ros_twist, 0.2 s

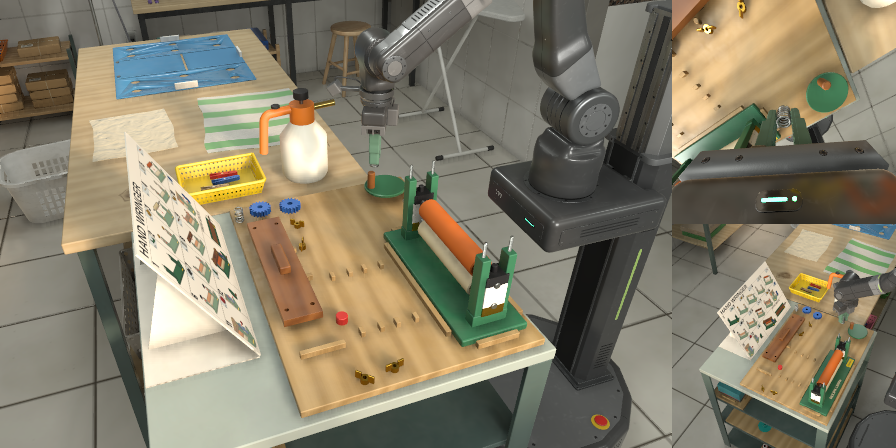R 481 -92 171, 1 -1 -100, -45 -89 0, 19. Base. Camera 873 911 741, -24 -79 -57, -95 30 -2

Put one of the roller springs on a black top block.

twist: {linear: {x: -0.054, y: 0.118, z: 0.195}, angular: {x: 0.00, y: -0.01, z: 0.71}}
gripper: {position: 0.000}
cmd_vel: {linear: {x: 0.000, y: 0.000}, angular: {z: 0.00}}
